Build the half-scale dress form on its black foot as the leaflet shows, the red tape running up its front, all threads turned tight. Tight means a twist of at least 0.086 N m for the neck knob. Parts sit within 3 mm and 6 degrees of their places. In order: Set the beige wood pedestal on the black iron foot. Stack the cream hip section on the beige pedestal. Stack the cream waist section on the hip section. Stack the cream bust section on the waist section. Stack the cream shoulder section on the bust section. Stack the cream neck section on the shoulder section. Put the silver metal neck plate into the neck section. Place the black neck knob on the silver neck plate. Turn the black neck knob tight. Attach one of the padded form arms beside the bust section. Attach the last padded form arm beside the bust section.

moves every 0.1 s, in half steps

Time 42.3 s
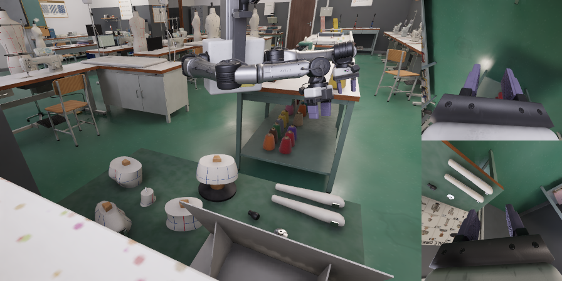C527 R604589462513595472591500542052e517551487 L656581517518596478406524525043e684551599

R421522466500508498500
R397528458499512496500
R382532452499514494500
R378534450501514494500
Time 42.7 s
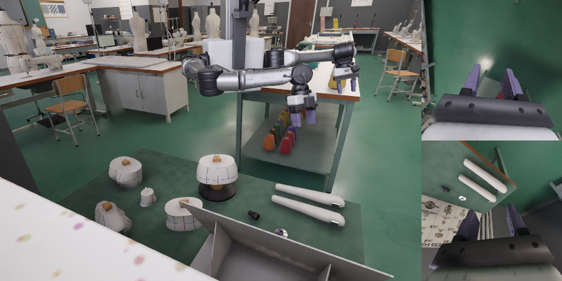C527 R584594454513595471594498535055e498556479 L655581517518596478406523525043e684551599

R380534450501516492500e378520480
R380534450501516490500 Le500500500
R378532450501516490500e381524498
R378530450501518492500
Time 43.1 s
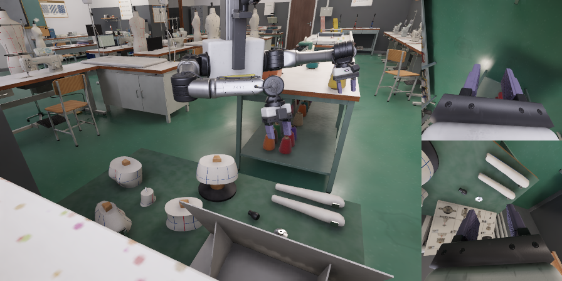C527 R559600444517594469596491525055e473560477 L655581517518596478406523525043e684551599

R378540450499518496500
R378534450500520498500
R376534450500520502500
R376532448499520506500
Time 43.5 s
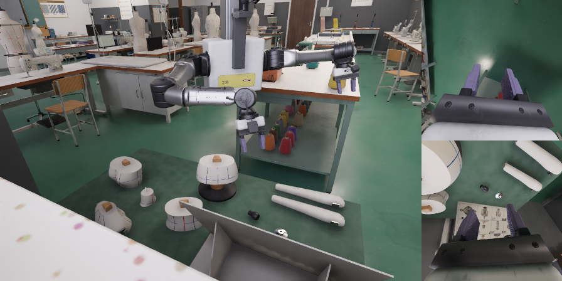C527 R534608434514593467599489511055e453565480 L655581517518596478406523525043e684551599

R376534450497520508500
R376534450497520510500e440502520
R374532451497520510500e442500522
R374532449497520510500e450504521
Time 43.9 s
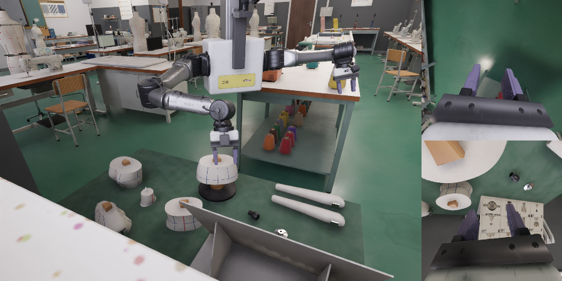C527 R509615423503593465600496498055e439566484 L655581517518596478406523525043e684551599

R376534450497520508500e453506523
R378536452497518505500
R387540453496514503500
R401546457496512503500
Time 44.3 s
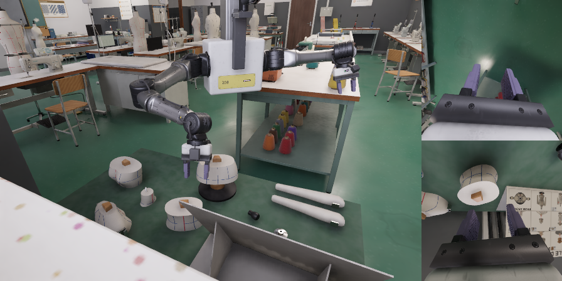C527 R484622413495593463599500485055e430568489 L655581517518596478406523525043e684551599

R435550469498508502500
R467546480
R491530491498502500500
hold
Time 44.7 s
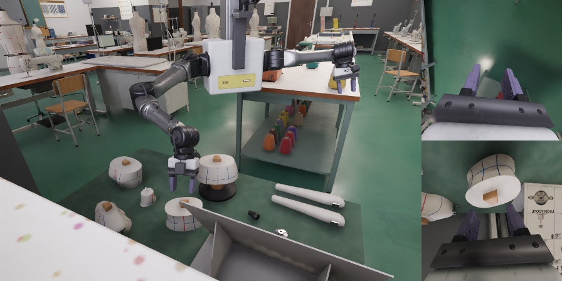C527 R475631409493592462598500481055e430572490 L656581517518596478406523525043e684551599

hold
hold
R499510496500502500500
R499522494502504500500
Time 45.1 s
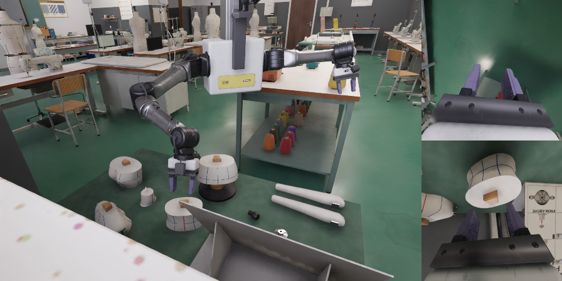C527 R474631408492592462598500481055e430573490 L655581517518596478406523525043e684551599

R499538492502504500500
R499544490500504500500
R499542492
R499532494
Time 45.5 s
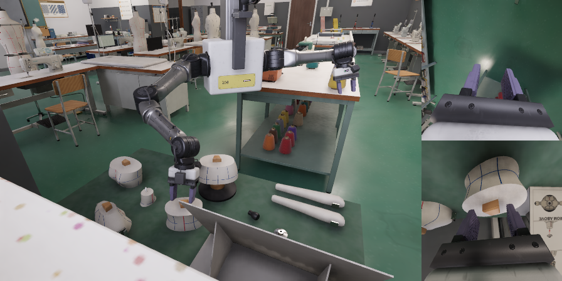C527 R474640406491592463597500478055e434577489 L655581517518596478406523525043e684551599

R499518496
hold
hold
R500498500500500500460
R500498500500500500460
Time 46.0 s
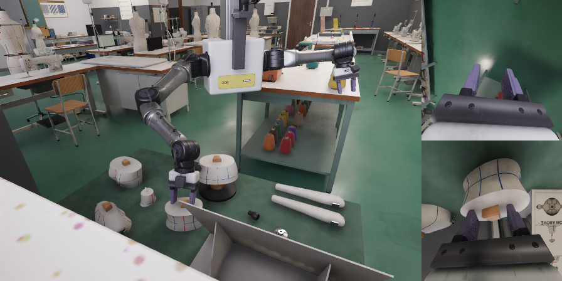C527 R474642406491592463597500478055e435578489 L655581517518596478406523525043e684551598

R500500500500500500460
hold
R498500500500500500460
R500500500500500500460
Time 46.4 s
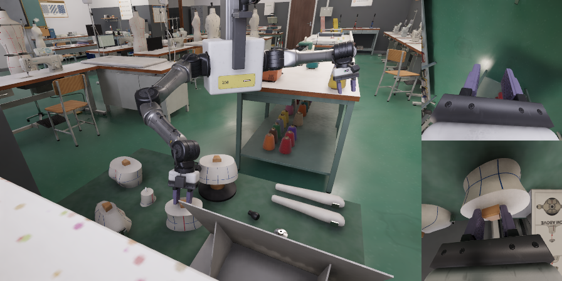C527 R474642406491592463597500478033e435578489 L655581517518596478406523525043e684551599

R500500500500500500466
hold
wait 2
R501482504
R499462510500504500500
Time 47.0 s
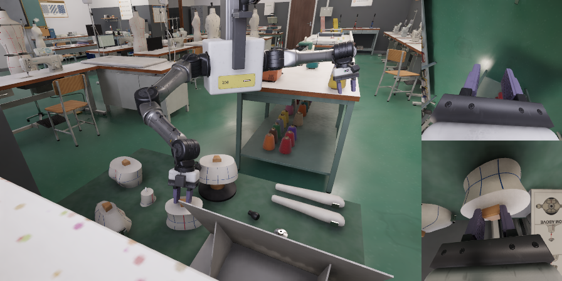C527 R474640407491592463597500478032e434577489 L656581517518596478406523525043e684551599

R493442521500522500500e476466505
R486434532500544500500
R479432541500564500500
R476434548500574500500
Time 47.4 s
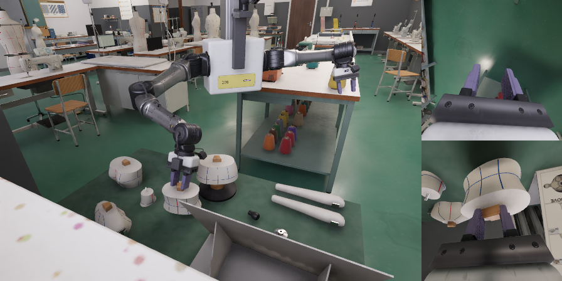C527 R471627414479592468585500447032e429571490 L655581517518596478406523525043e684551599

R475436552500578500500
R475440552500578500500
R475444550500580500500
R477446550500580500500e490480503
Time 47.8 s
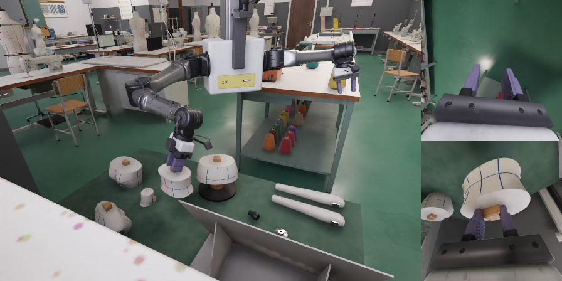C527 R466615424466592483544500410032e426567491 L655581517518596478406523525043e684551599

R478446549500580500500e496480499
R482446549502580500500e492480503
R490448548502580500500e498468498
R501448548500580502500e499450496
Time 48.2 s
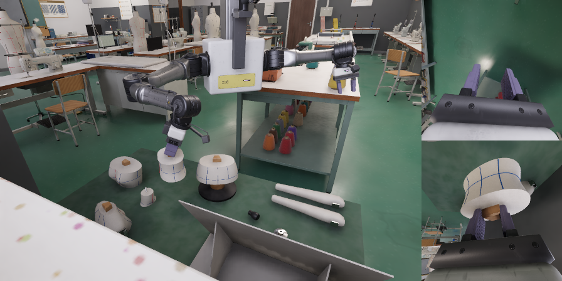C527 R463605434462593504490500401032e425562492 L655581517518596478406523525043e684551599

R516452546500578502500e503442494
R530456542500578500500e511440492 Le500502500
R547464536500578500500e524440487
R560472528500580500500e530444486
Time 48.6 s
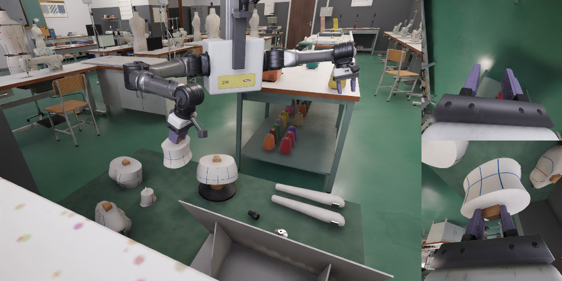C527 R468597442468592521445500416032e426551491 L655581517518596479406523525043e684551599

R569478521500580500500e538450483
R575482516500580498500e536468483
R579488513500580500500e532486485
R581488513500578500500e527496488
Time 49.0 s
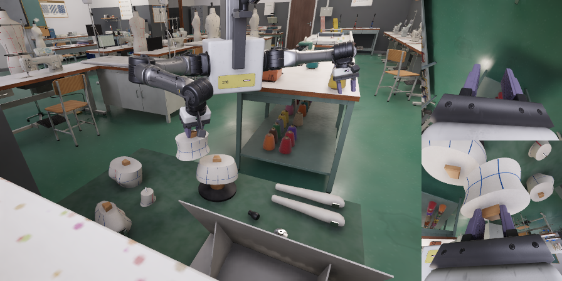C527 R485594446486592536406499465032e433544487 L655581517518596479406523525043e684551599

R584492513500578498500e525496489
R586496512500576498500
R578506510500566500500
R566516507500554500500
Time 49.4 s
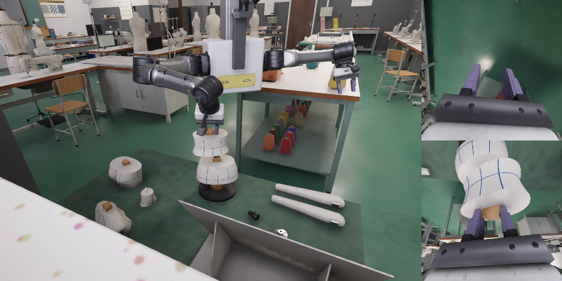C527 R502594448505592538401500514032e438544485 L655581517518596478406523525043e684551598

R541528504500534498500
R521532503500518498500
R506522501
hold
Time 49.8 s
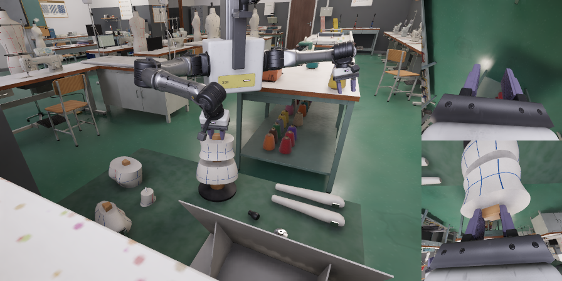C527 R506599449510592537403500526032e439547484 L655581517518596478406523525043e684551598

hold
R500500500
hold
R500504500
R498508498
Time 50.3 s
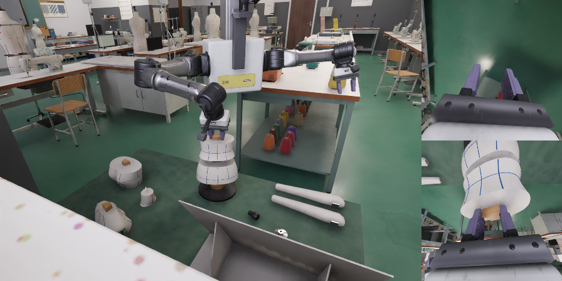C527 R506599449510592537403501526032e439547484 L655581517518596478406523525043e684551599

R498512498
R500512500
R500512500
R500510500
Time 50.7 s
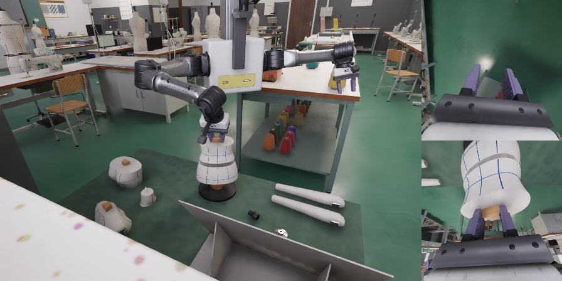C527 R506602449510592537403501526032e439548484 L655581517518596478406523525043e684551599

R500510500
R500510500
R500512500
R500512500
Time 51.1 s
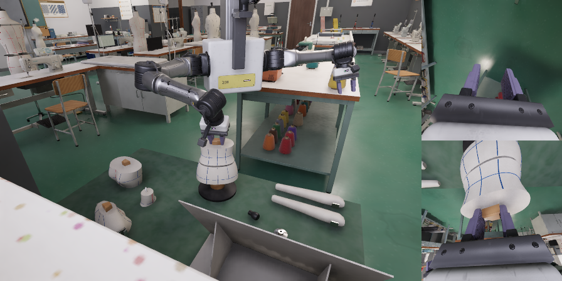C527 R506605449510592537403501526032e439550484 L655581517518596478406523525043e684551599

R500512500
hold
R500502498
hold
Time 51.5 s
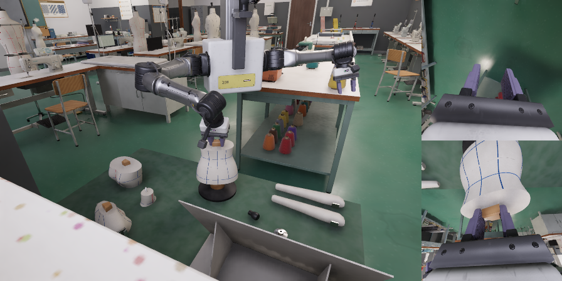C527 R506606449511592537403501526032e439550484 L655581517518596478406523525043e684551599

hold
R500502500500500502520
hold
hold
hold
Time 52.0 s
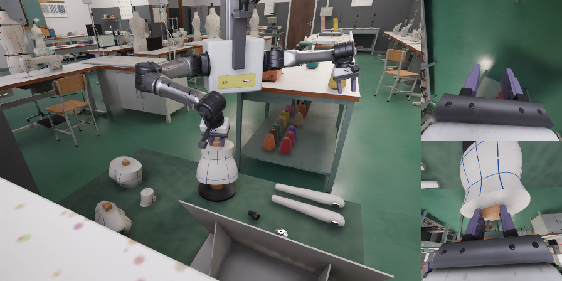C527 R506606449510592537403501526032e440550484 L655581517518596478406523525043e684551599

hold
hold
hold
hold
hold
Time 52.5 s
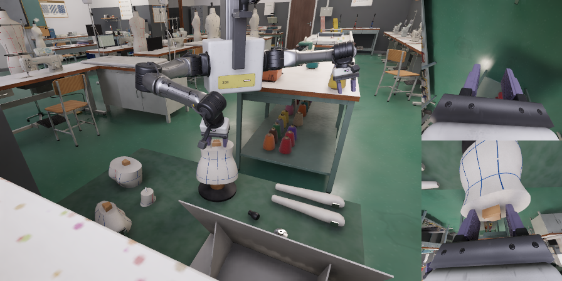C527 R506606449510592537403500526052e440551484 L655581517518596478406523525043e684551599

hold
R500478500
R498458500
R482450504498494498500
R461460509493484495500
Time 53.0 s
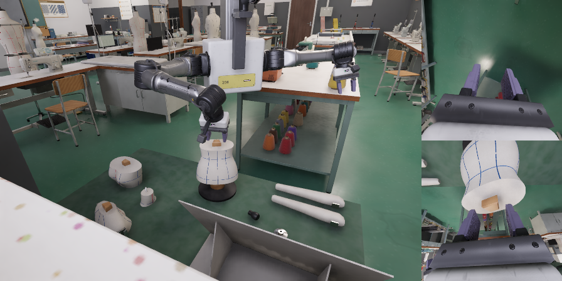C527 R505600449510592537403501524052e438548485 L656581517518596478406523525043e684551599

R431474515481468495500
R410486518471454494503
R401496518461446495500
R405500515453442498500
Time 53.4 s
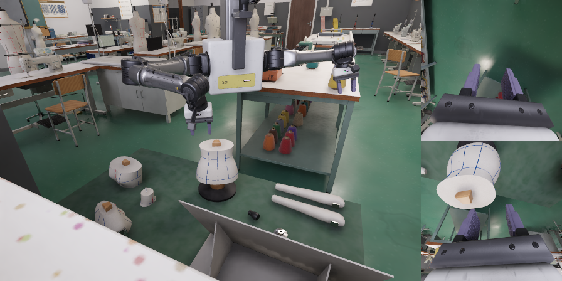C527 R488596452505598521400506495052e422546494 L655581517518596478406523525043e684551599

R413502514450440505500
R415500514451440509500e418498576
R415502514455440512500e426504577
R413504514462438517500
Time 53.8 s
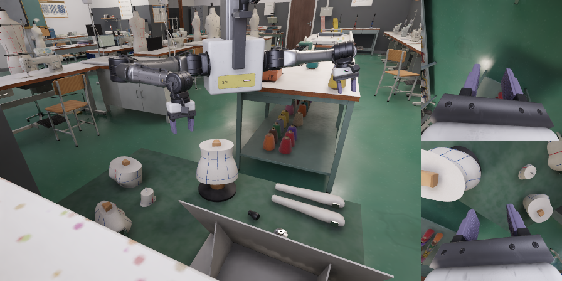C527 R470596455499599486412493453055e405547509 L655581517518596478406523525043e684551599

R412512518473434522500
R410518520483432525500
R408524523497430525500
R410530524510430527500
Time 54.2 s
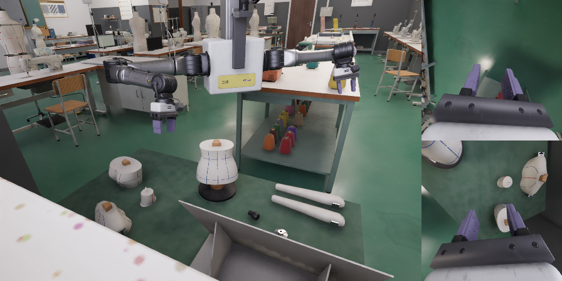C527 R452599459494596471446473421055e393551526 L655581517518596478406523525043e684551599

R412536524518432528500
R415540526524434527500
R413542526526434527500
R411544526524434527500
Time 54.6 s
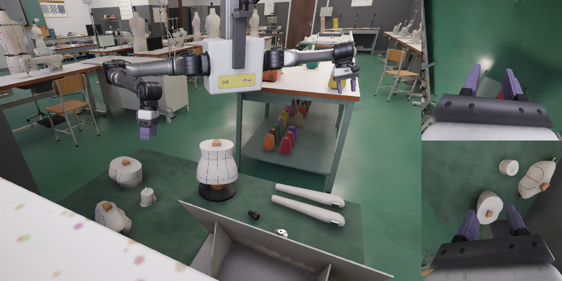C527 R434607464487597481494480402055e388555536 L655581517518596478406523525043e684551599

R408546525522434525500
R407548525517434524500
R410554522511436523500
R418560519507442521500
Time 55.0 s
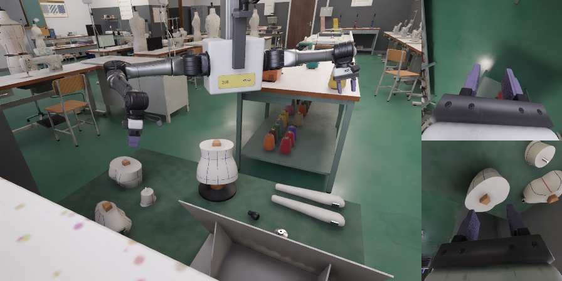C527 R415617469478596485541495409055e385557545 L655581517518596478406523525043e684551599

R441560512504460516500
R466550503501476508500
R488530498
hold
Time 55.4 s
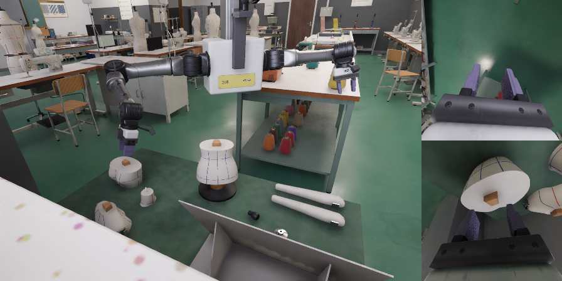C527 R407627471474595482559500419055e384558548 L655581517518596478406523525043e684551599

R500500500
hold
R500502500
R500510498
R497522496
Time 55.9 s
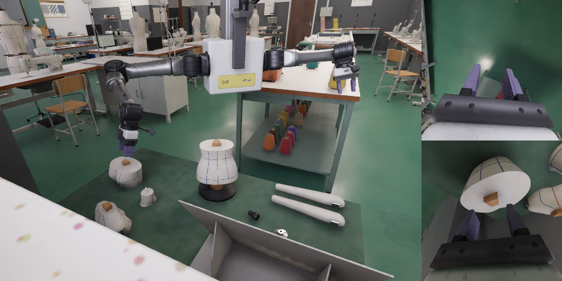C527 R407628470475595481559500419055e384558548 L655581517518596478406523525043e684551599

R494536497
R492544497
R494542497
R495532497498500502500
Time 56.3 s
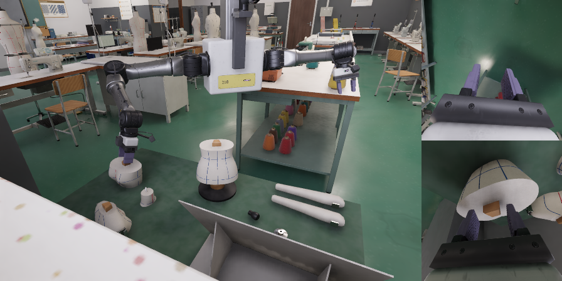C527 R405636470474595482558500419055e385558545 L655581517518596478406523525043e684551599

R498518498
hold
hold
R500498500500500500460
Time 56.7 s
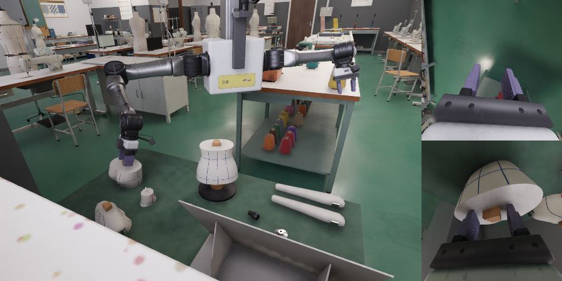C527 R405639470474595481559500419055e385559544 L655581517518596478406523525043e684551599

R500498498500500500460
R500500500500500500460
R500500500
hold
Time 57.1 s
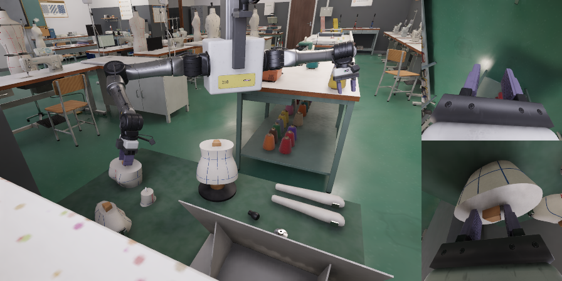C527 R405638469474595481559500419041e385559544 L655581517518596478406523525043e684551599

R500500500500500500460
R500500500500500500464
hold
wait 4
R504482501
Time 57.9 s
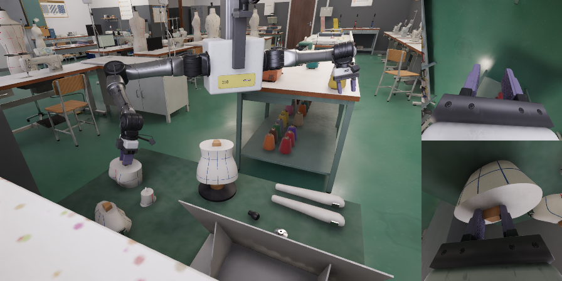C527 R405638469474595481559500419032e385559544 L655581517518596478406523525043e684551599

R510462501500504500500
R528436496500518500500
R545420492500534500500
R565412487500548500500
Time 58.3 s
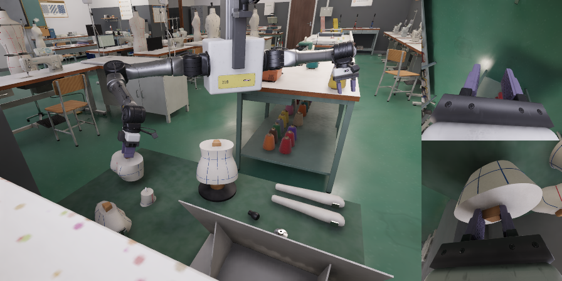C527 R410627469472595485548500413032e385558544 L655581517518596478406523525043e684551599

R576412483500558500500
R582416483500564500500
R582418483498566500500
R580420483498568500500
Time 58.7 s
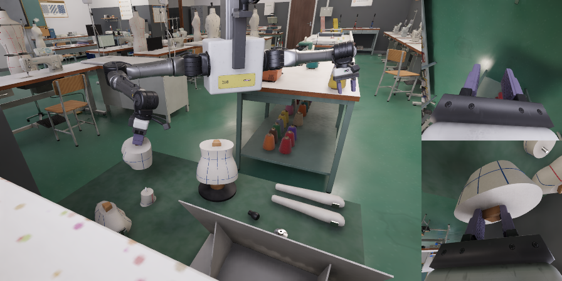C527 R426610466468595498507500400032e390556531 L655581517518596478406524525043e684551599

R580422483500570500500e544474423
R580424481500570500500e546470425
R580424481500570500500e547470431
R582428483500572500500e550474435
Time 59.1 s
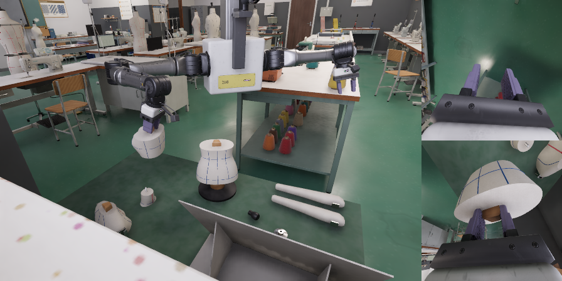C527 R442595463471595513459500409032e399551516 L655581517518596478406524525043e684551599

R584432482500570500500e556464436
R590440482500570502500e559448442
R596446479500570500500e562430449
R600454476500570500500e564436453
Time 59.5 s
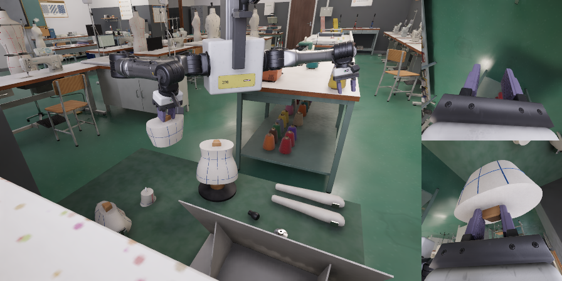C527 R460583459481595526420500440032e411541504 L655581517518596478406524525043e684551599

R602462476500570500500e564454455
R608468475500568500500e566472455
R612472475498566500500e569476456
R613474472498564500500e571478460
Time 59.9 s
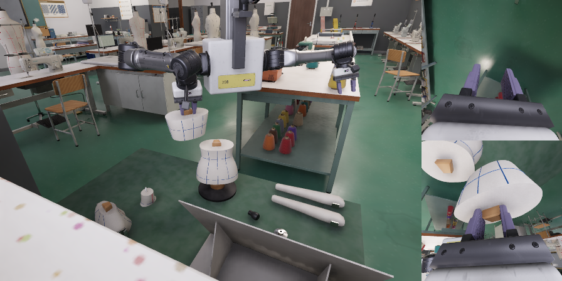C527 R482576454495595532401500484032e424533495 L655581517518596478406524525043e684551599

R611478473500560500500
R599490474500550500500
R582506479500540500500
R550522485500524500500
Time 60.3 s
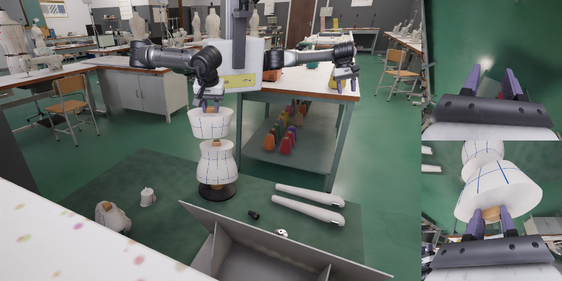C527 R502574449507594532402500521032e438531488 L656581517518596478406524525043e684551599

R523532493500512500500
R506524497
hold
hold
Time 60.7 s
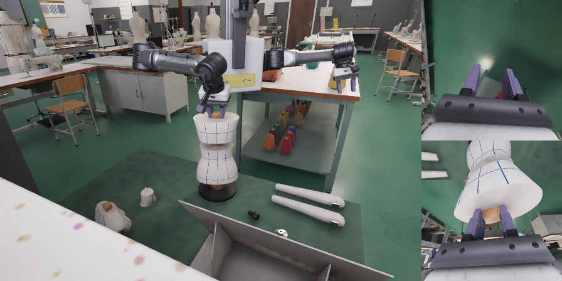C527 R506578448508595532403500526032e440533487 L655581517518596478406523525043e684551599

hold
hold
hold
R498500500
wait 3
R500500500
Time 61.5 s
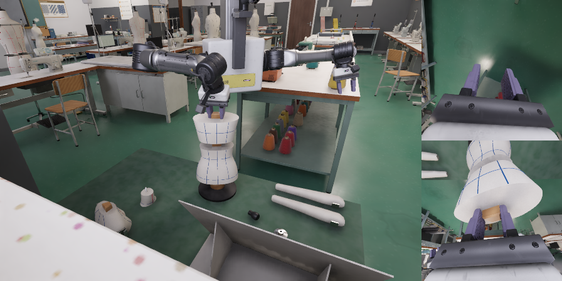C527 R505578448508594532403500526032e439533487 L655581517518596478406523525043e684551599

R502504500
R502510498
R500512498
R500510500
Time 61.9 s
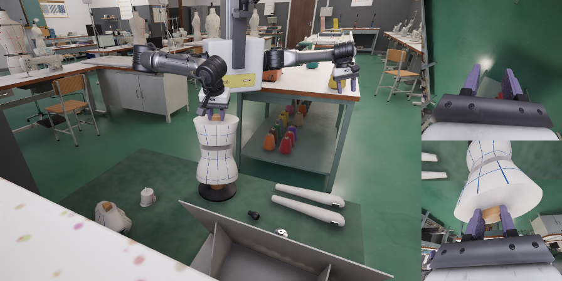C527 R505580448508594532403500526032e440534486 L655581517518596478406523525043e684551599

R500510500
R500510500e498496502
R500510498
R500510498
